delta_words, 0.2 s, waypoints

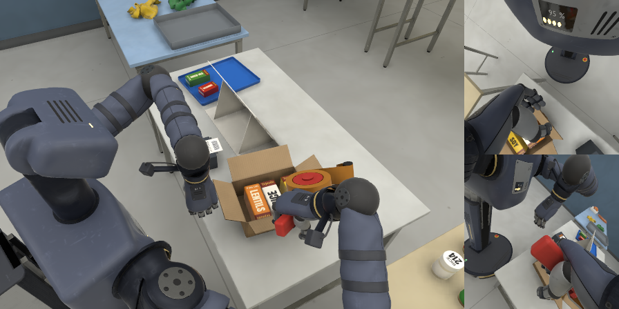R 102 659 353, -6 100 -7, -76 0 65, 6, tips -3 11 123, 20 33 74, 5 30 76, -8 23 75, -18 29 88. L -121 711 490, -13 77 63, -15 -64 75, 36, tips 15 -22 124, 21 -73 125, 4 -73 126, -13 -73 122, -28 -75 109. Base. Camera 1024, -2 75 67, 100 3 0

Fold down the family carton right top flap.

R up 6 away 6 tipaway 1 cw 3 tipright 1 close 1t500501500i500501497m500501496r500499496l503499499 L right 1 down 3 away 4 tipnear 2 ccw 1 tipright 1 open 9t500507500i500494500m500494500r500494500l500495500 B500500500
